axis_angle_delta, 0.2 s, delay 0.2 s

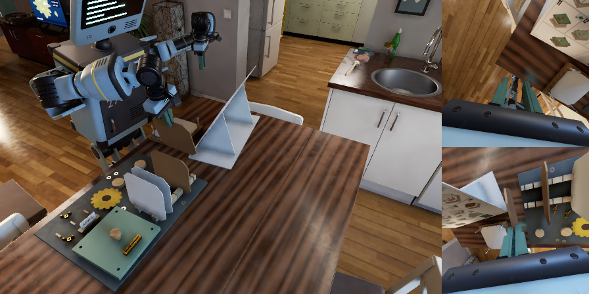R 541 -150 246, -2 24 -97, 12 -96 -24, 3. L 290 334 217, 1 -1 -100, 44 -90 1, 29. Base. Camera 1154 -691 780, -46 63 -63, 81 59 0

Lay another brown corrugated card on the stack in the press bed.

right position: -7.0 5.2 0.0; rotation: 0.99 0.14 0.04 22.2; gripper: 0.5
left position: 0.0 0.0 0.0
base: 0.0 0.0 0.0
